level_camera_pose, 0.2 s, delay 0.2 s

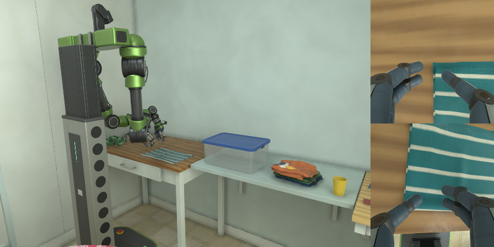R -279 542 1916, 31 93 20, 85 -18 -50, 30, tips 0 -24 145, 12 23 147, -12 23 147. L -203 541 2075, 9 95 30, 68 17 -72, 29, tips 0 23 146, 12 -23 147, -12 -22 147. Base. Camera 1400, 0 20 98, 100 2 0
R430635729531593520585482450030t500500500i500500500m500500500 L449635769509595530568517428029t500500500i500500500m500500500 B500500500

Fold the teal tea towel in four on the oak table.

R420640732505600496574493433030i500499500 L450640766501600500584499446029i500501500
